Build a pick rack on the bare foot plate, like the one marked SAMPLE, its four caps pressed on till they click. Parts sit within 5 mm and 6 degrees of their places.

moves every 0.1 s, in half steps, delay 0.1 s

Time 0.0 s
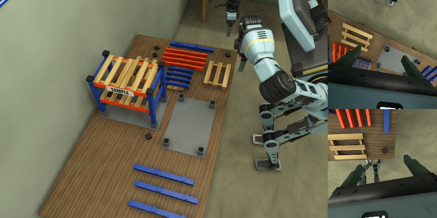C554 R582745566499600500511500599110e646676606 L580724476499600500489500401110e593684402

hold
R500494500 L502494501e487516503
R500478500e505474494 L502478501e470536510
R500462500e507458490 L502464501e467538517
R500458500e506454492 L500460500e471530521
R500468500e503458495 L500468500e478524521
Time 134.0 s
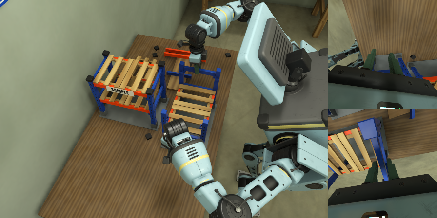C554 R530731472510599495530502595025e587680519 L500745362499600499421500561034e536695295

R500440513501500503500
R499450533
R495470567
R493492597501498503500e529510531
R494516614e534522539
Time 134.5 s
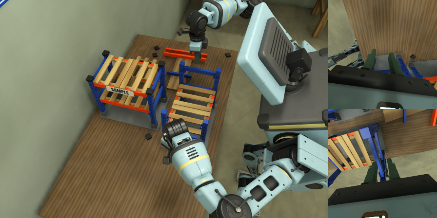C554 R530719479509599495530502595030e591677520 L500745362499600499421500561034e536695295

R498532615501498503500e531528540
R499554609
R500568598503500504500
R497582590503500504500
R493590584503500504500e516542526
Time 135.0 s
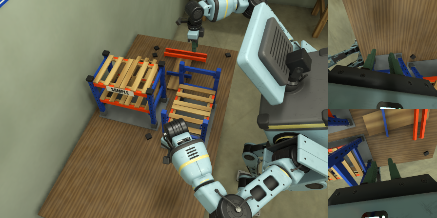C554 R529732512506600496529502596030e600689533 L500745362499600499421500561034e536696295

R488590581503498504500e509538518
R485590582503498504500e502542514
R483588583503500504500e493544510
R481586587503500504500e487542504
R481586587503500504500e482544500
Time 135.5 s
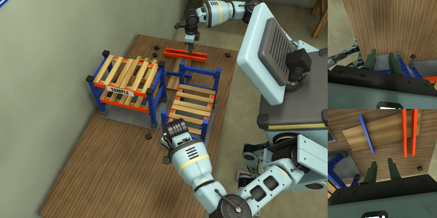C554 R526755533503600497528502596030e600698536 L500744362499600499421500561034e536696295

R480586584503500504500e476544495
R480582580503498504500
R480570571503498504500
R486554551
R491536531
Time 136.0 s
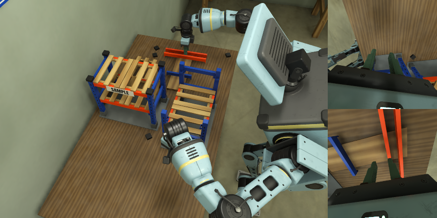C554 R520779557501600499527500596030e591713533 L500744362499600499421500561034e536696295

R493518514501500503500
hold
hold
hold
hold
hold
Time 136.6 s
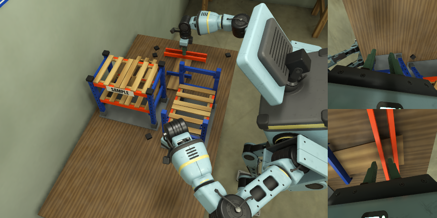C554 R519782560500600500527500596030e590715532 L500745362499600499421500561034e536696295

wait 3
R500522500
R500544500
R498550499
R498538499
R500522500
